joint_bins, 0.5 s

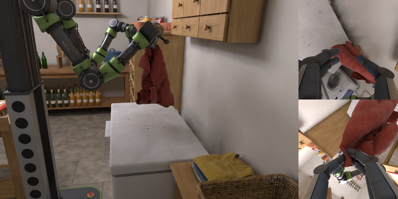R joints -1 24 110 72 -70 166, 599 3 1386, 6 84 -54, -61 -40 -68, 0, tips 0 -8 145, 12 4 147, -12 5 147. L joints 25 13 135 60 -84 151, 548 245 1358, 52 -37 -77, 61 -47 64, 40, tips 0 29 146, 12 -28 146, -12 -28 147. Torso joints 832. Base. Camera 392 -1234 1484, 14 94 -32, 99 -14 1

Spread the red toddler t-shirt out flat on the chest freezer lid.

145 125 151 113 111 128 0 128 128 128 128 128 128 128 128 128 142 115 92 187 137 91 81 128 128 128 128 128 128 128 128 128 128 128 128 128
